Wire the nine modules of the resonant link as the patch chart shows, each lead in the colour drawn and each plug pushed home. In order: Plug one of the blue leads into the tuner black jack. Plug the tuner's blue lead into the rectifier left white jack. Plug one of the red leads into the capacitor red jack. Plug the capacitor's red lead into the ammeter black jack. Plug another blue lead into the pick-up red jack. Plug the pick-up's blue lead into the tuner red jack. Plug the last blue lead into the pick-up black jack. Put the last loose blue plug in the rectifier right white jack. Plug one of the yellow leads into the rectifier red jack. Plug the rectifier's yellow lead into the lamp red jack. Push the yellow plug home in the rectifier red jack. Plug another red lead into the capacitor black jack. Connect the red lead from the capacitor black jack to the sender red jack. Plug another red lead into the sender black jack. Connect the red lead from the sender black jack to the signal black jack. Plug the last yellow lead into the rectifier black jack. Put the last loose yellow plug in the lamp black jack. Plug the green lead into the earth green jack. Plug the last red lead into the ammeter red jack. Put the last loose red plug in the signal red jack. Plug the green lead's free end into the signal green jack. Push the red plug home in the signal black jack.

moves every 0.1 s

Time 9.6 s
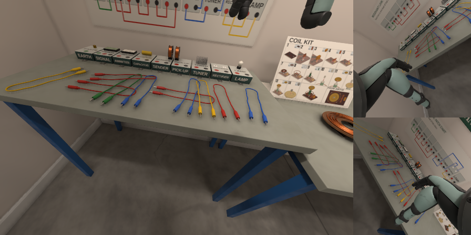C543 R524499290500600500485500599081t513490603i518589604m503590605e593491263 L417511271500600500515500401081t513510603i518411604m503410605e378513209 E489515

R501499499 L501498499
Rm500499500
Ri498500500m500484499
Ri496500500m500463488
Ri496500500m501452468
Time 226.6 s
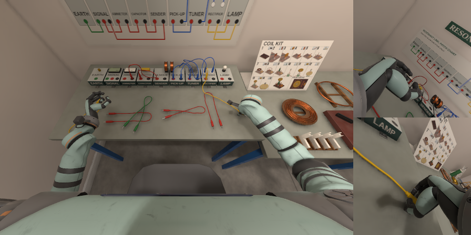C559 R595646341500600500575500566002t515528590i515548591m506537562e609603257 L430595334566500575575500434012t515477590i514443591m505463562e410616216 E500555

Rt503518488i504484488m500500497
Rt503519488i504483488
Rt503520489i504482488m500500497
Rt503519490
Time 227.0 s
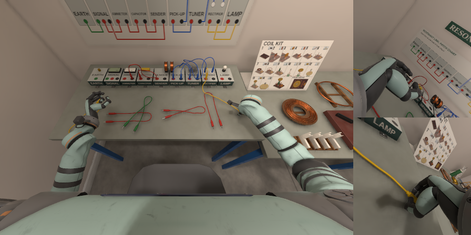C559 R595646341500600500575500566000t515530588i516547590m506537559e609603257 L430595334566500575575500434012t515477590i514443591m505463562e410616216 E500555

Rt503518490m500500497
Rt503518489i504481486
R500496499
R500491499m500500498
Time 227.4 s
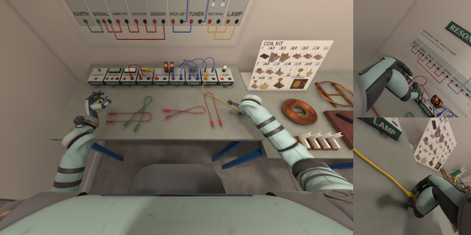C559 R595645341500600500575500566000t514531589i516547591m506537556e609603257 L430595334566500575575500434012t515477590i514443591m505463562e410616216 E500555

R500482500501500501500
R501471501504500503500
R502461503506500506500m500501498
R503453506509500509500e513488499
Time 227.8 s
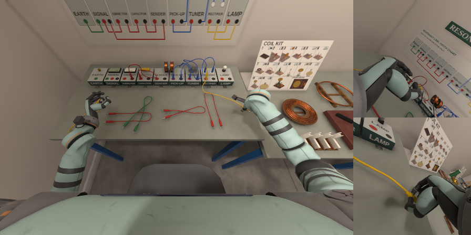C559 R596634342495600505575500566000t514531589i516547591m506537554e611602256 L430595334566500575575500434012t515477590i514443591m505463562e410616216 E500555

R505448507511500511500
R505447508512499511500
R505447508512499511500
R505447508512499512500
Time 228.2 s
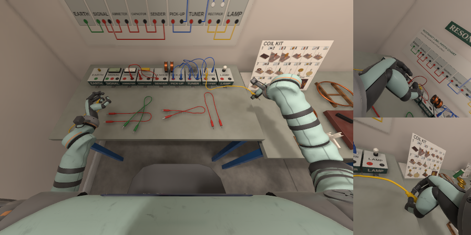C559 R597611346479595522574501567000t514531589i516547591m506538553e616596256 L430595334566500575575501434012t515477590i514443591m505463562e410616216 E500555

R504451508512500512500
R503456508512501512500
R502474509511501512500
R499500511509503513500
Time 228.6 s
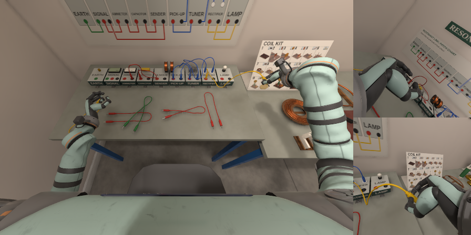C559 R599593351462584538574503567000t514531589i516547591m506538553e618593257 L430595334566500575575501434012t515477590i514443591m505463562e410616216 E500555

R495520513508504514500
R492529514509504514500
R490522517511503512500
R489506520513502511500
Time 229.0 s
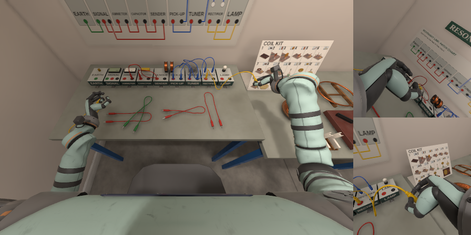C559 R596602357450571549576509564000t514531589i516547591m506538553e610603255 L430595334566500575575500434012t515477590i514443591m505463562e410616216 E500555

R487494523515501510500
R485487525517500509500
R484488528517500509500
R482495533516500510500
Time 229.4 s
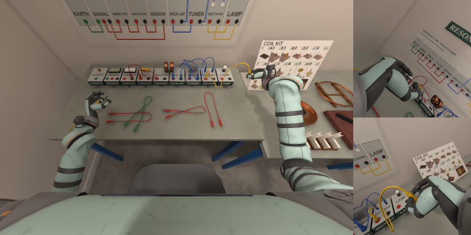C559 R589598371440547565575505565000t514531589i516547591m506538553e601608259 L430595334566500575575500434012t515477590i514443591m505463562e410616216 E500555

R480504535515500510500
R478513535514499511500
R478522527513498510500t504518490i504481485
R480531513512498508500
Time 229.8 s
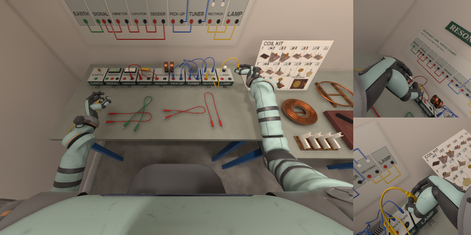C559 R580603386433523571573503568000t514531589i516547591m506538553e592610267 L430595334566500575575500434012t515477590i514443591m505463562e410616215 E500555

R485536504510498506500
R490537503507498503500
R495533506504499501500
R499527511
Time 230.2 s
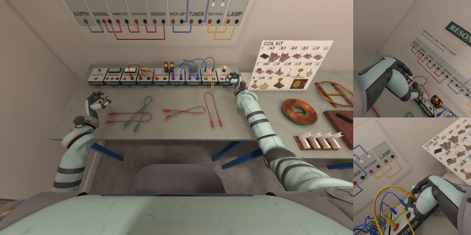C559 R575619389430511571571500570000t514530589i516547591m506538553e593608269 L430595334566500575575500434012t515477590i514443591m505463562e410616216 E500555

R500517516
R500507519
R500501520
R501499520
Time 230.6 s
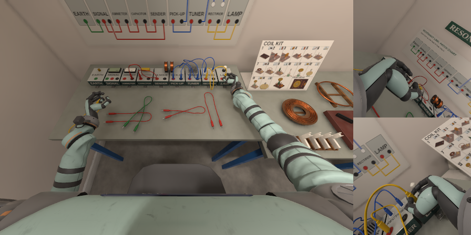C559 R575624397430510571571499570000t514530589i516547591m506538553e594600280 L430595334566500575575500434012t515477590i514443591m505463562e410616215 E500555

R501498516
R500498511
R500498506
hold
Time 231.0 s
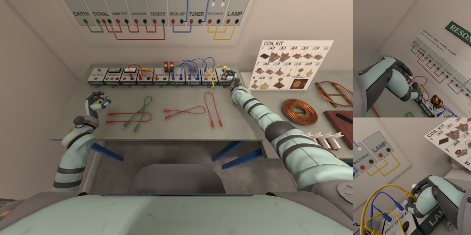C559 R576624402430511571571500570000t514530589i516547591m506538553e591594287 L430595334566500575575500434012t515477590i514443591m505463562e410616215 E500555

hold
hold
R498500498
R496502497t505518490
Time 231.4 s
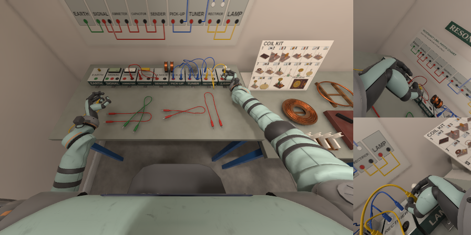C559 R575625402430511571571500570000t514530589i516547591m506538553e591594288 L430595334566500575575500434012t515477590i514443591m505463562e410616215 E500555

R496503497
R497504498
R499504498
R500502499
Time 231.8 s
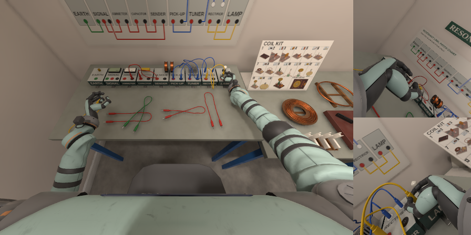C559 R574627402430511571571499570000t516530589i516547591m506538553e590595288 L430595334566500575575500434012t515477590i514443591m505463562e410616215 E500555

R500502499
hold
hold
hold
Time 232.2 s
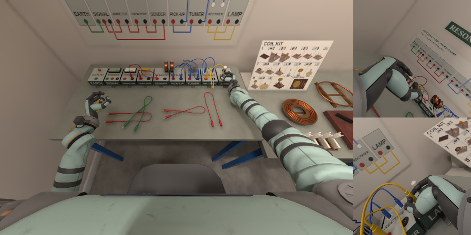C559 R574627402430511571571499570000t516530589i516547591m506538553e589595289 L430595334566500575575500434012t515477590i514443591m505463562e410616216 E500555

R501499498
R501496498
R500494498
R500493498
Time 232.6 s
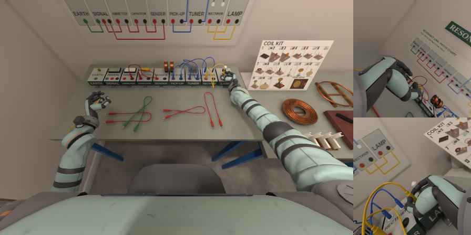C559 R574626402430511571571500570000t516530589i516547591m506538553e590595287 L430595334566500575575500434012t515477590i514443591m505463562e410616215 E500555

R500494498
hold
hold
hold
R501500500
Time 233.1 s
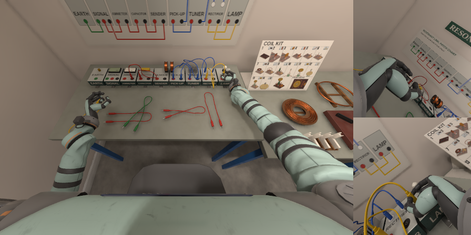C559 R574625402430511571571500570000t516530589i516547591m506538553e591596287 L430595334566500575575500434012t515477590i514443591m505463562e410616215 E500555

R502502501
R502503501
R501503501
R501503500
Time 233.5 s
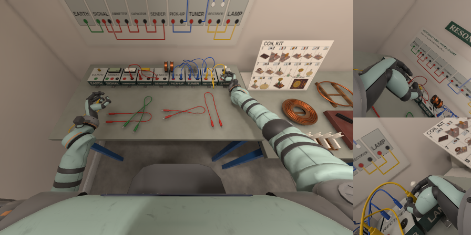C559 R575627403430511571571500570000t516530589i516547591m506538553e589594289 L430595334566500575575500434012t515477590i514443591m505463562e410616215 E500555

R500502499
hold
hold
hold
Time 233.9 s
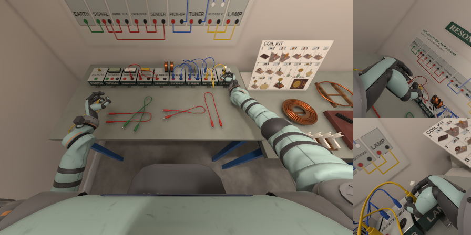C559 R575628403430511571571499570000t516530589i516547591m506538553e588593290 L430595334566500575575500434012t515477590i514443591m505463562e410616215 E500555

R501501498497501498500
R501502497494501495500
R501503496492500492500
R502505495492500492500
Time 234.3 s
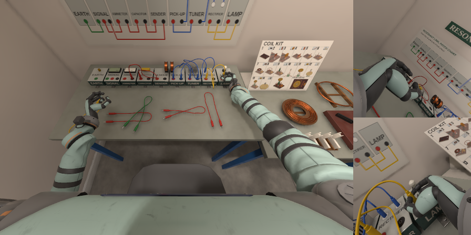C559 R576628403432521570572500570000t516530589i516547591m506538553e590595288 L430595334566500575575500434012t515477590i514443591m505463562e410616216 E500555

R502507496494500494500
R501507497
R501510497t502518491i504481483
R501512498
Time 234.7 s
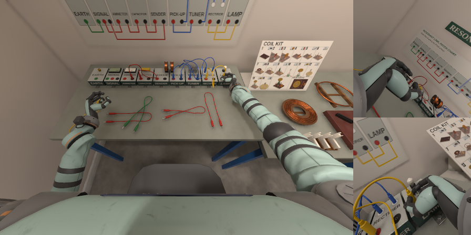C559 R576631402433527569572499570000t517530589i516547591m506538553e590595288 L430595334566500575575500434012t515477590i514443591m505463562e410616216 E500555

R501512498
R500509498
hold
Rt500519489i504482487
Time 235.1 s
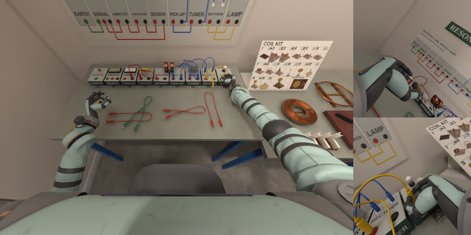C559 R576632403433527569572499570000t518531589i516547591m506538553e590594289 L430595334566500575575500434012t515477590i514443591m505463562e410616216 E500555

hold
hold
R500503498
R500499499t499514492i503485490
R500499499t500505498i501494497
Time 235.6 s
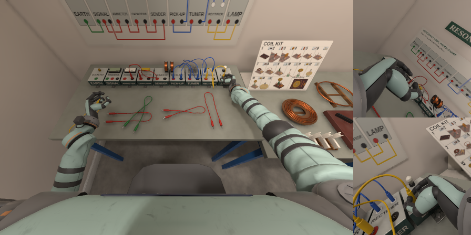C559 R576632402433528569572499570000t517531589i516547591m506538553e590595288 L430595334566500575575500434012t515477590i514443591m505463562e410616216 E500555

Rt501500500i501500500
Rt501499500i500501500
Rt500499500i500502500
Rt499498500i499502499
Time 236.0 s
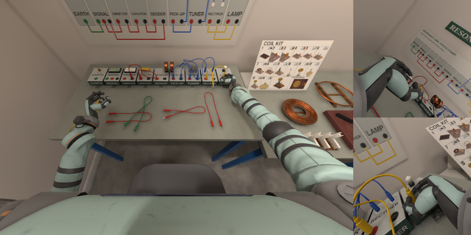C559 R576632402433528569572500570003t518528589i516550592m506538553e590595288 L430595334566500575575500434012t515477590i514443591m505463562e410616216 E500555

Rt499495501i499506499m500500501
Rt497492502i498507500m500499505
Rt497494501i499505500m500500505
Rt498498500m500500505
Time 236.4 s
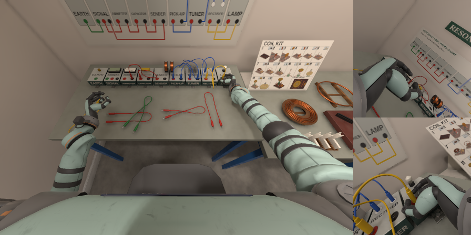C559 R576632402433528569572500570012t516522591i514556591m506537557e590595288 L430595334566500575575500434012t515477590i514443591m505463562e410616215 E500555

R500497498m499500505
R502497496t499501500
R505496493
R510493489
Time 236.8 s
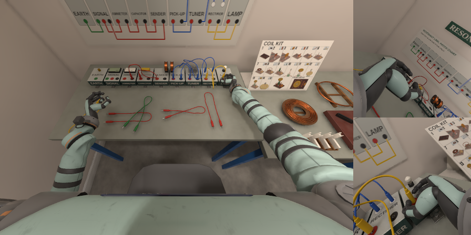C559 R577632401433528569572500570012t515522591i514557591m505537561e591596285 L430595334566500575575500434012t515477590i514443591m505463562e410616215 E500555

R513489484m500500501
R513485479
R512480477
R510475475
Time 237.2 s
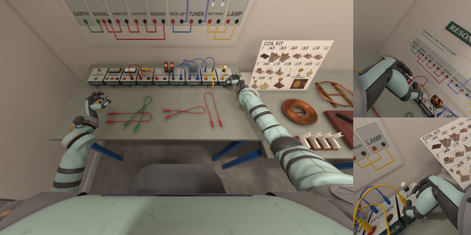C559 R583626393433528569572500569012t514522591i514557591m505537562e597603274 L430595334566500575575501434012t515477590i514443591m505463562e410616215 E500555

R508472473
R506469473e513507473
R505466474e514503476
R503462477e511502481
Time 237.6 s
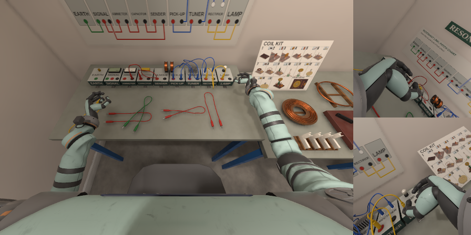C559 R586613381434529569572500569012t514522591i514557591m505537562e601607262 L430595334566500575575501434012t515477590i514443591m505463562e410616215 E500555

R501460480e509500487
R500460483e509497492
R499461486e509495496
R498470490e507496498
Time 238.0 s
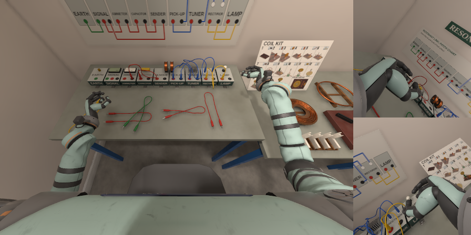C559 R587596374434528569572500569012t514522591i514557591m505537562e605606257 L430595334566500575575501434012t515477590i514443591m505463562e410616216 E500555

R499481494e505497500
R499490497e503498500
R499496498e501499500
hold
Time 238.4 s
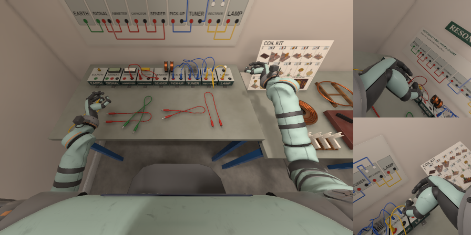C559 R586591372433528569572500569012t514522591i514557591m505537562e606605257 L430595334566500575575500434012t515477590i514443591m505463562e410616216 E500555

hold
hold
B505506500
B513516500
B521527499
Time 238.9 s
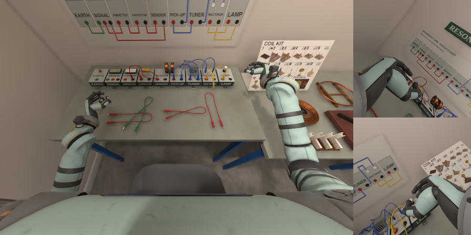C559 R586591373433527569572500570012t514522591i514557591m505537562e604606259 L429594334566500575575501434012t515477590i514443591m505463562e408616217 E500555

B528536499
B533542499
B536545499
B536545499
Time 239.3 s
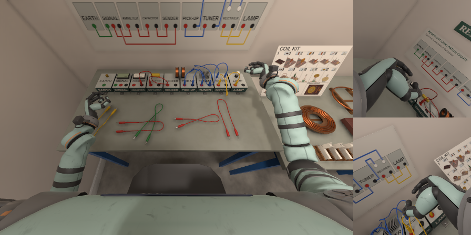C559 R586591372433528569572500570012t514522591i514557591m505537562e606605257 L430595334566500575575500434012t515477590i514443591m505463562e410616215 E500555

B534542499
B529536499
B521527499
B513517499
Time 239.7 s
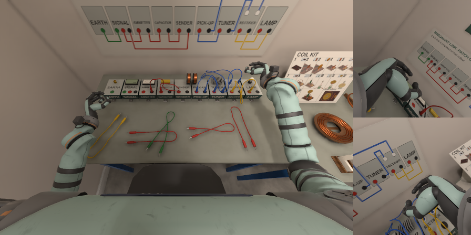C560 R587591371433529569572500570012t514522591i514557591m505537562e608605255 L430596333566500575575500434012t515477590i514443591m505463562e412616214 E500555

hold
hold
hold
hold
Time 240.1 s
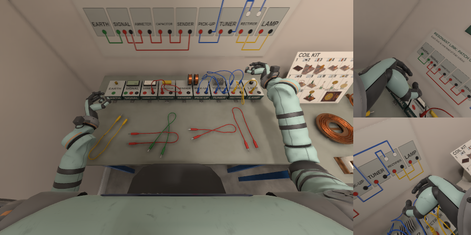C559 R586591372433528569572500570012t514522591i514557591m505537562e606605257 L430594334566500575575501434012t515477590i514443591m505463562e409616216 E500555

hold
hold
hold
hold
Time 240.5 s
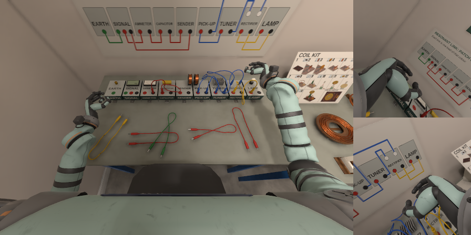C559 R586591372433528569572500570012t514522591i514557591m505537562e607605256 L430595334566500575575500434012t515477590i514443591m505463562e410616215 E500555

hold
hold
R498502497500503500500
R495507493501506500500
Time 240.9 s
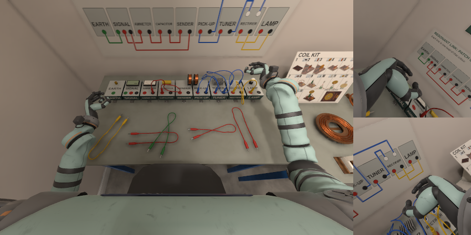C559 R586592372434528570573500568012t514522591i514557591m505537562e604607256 L430595334566500575575501434012t515477590i514443591m505463562e410616216 E500555

R492513487502510501500
R490518483502515501500
R489521481503518502500
R489523480503519502500e438525479
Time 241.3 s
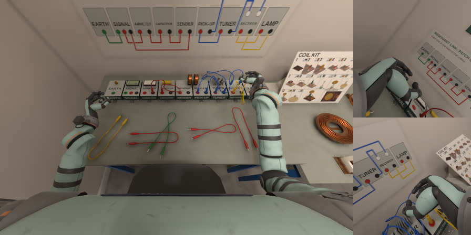C559 R583600366450525583585499552012t514522591i514557591m505537562e584619250 L430595334566500575575501434012t515477590i514443591m505463562e410616216 E500555

R489523480502518501500e447516478
R490521482502517501500e454510480
R492515486502513501500e464505486
R495509491501508501500e476502492
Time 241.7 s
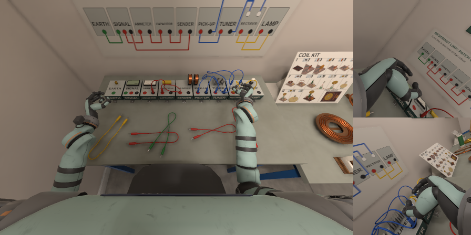C559 R580609359470521593595499530012t514522591i514557591m505537562e565624242 L430595334566500575575500434012t515477590i514443591m505463562e410616216 E500555

R498504496501504501500e488501496
hold
R500499499
hold
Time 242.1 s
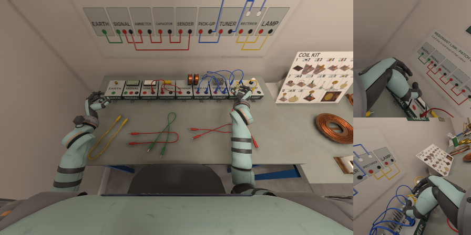C559 R579610358474521594596500527012t514522591i514557591m505537562e562625241 L430595334566500575575500434012t515477590i514443591m505463562e410616216 E500555

R500499499
R500504500e504500500
R499511503e509500500
R498519505e512499501
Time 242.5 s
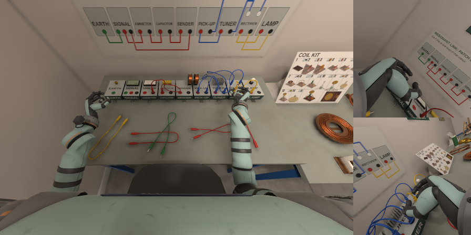C559 R578614359474520594596500527012t514522591i514557591m505537562e564625241 L430595334566500575575500434012t515477590i514443591m505463562e410616216 E500555

R499525507e512499502
R500526507e509499503
R502523507e504499505
R508514506
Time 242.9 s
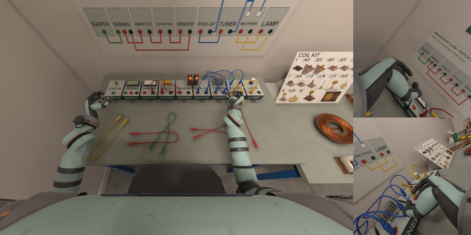C559 R578624362474520594596500527012t514522591i514557591m505537562e567624242 L430595334566500575575500434012t515477590i514443591m505463562e410616216 E500555

R515506505
R519501504
R520500504
R517499504
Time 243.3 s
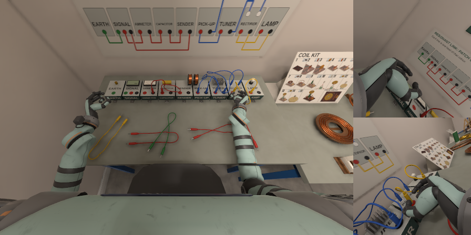C559 R586626365473520594596500527012t514522591i514557591m505537562e572623244 L430595334566500575575500434012t515477590i514443591m505463562e410616216 E500555

R513499506
R506500508
R499501510
R496500510
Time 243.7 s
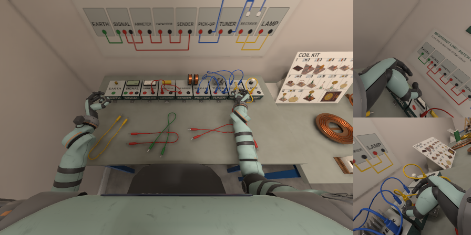C559 R589627369473520594596500527012t514522591i514557591m505537562e573623248 L430595334566500575575500434012t515477590i514443591m505463562e410616216 E500555

R496500510e499498511
R498500508
R499500505
hold
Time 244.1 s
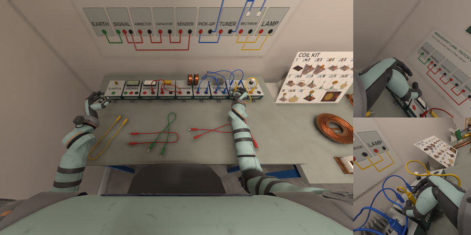C559 R588628373473520594596500527012t514522591i514557591m505537562e572622252 L430595334566500575575500434012t515477590i514443591m505463562e410616216 E500555

hold
R500498499t500503500i500498501
Rt500505500i500496501
Ri500495501
Ri501495500
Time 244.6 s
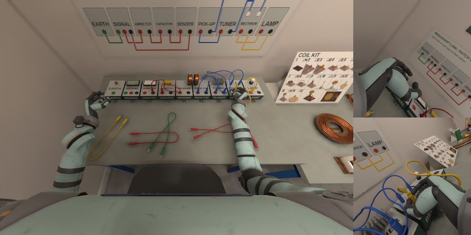C559 R588628373474521594596500527006t514526591i515553592m505537562e572622252 L430595334566500575575500434012t515477590i514443591m505463562e410616216 E500555

Ri501494500
Rt500501500i501494500
Rt500496500i501494500
Rt501502498i501495497
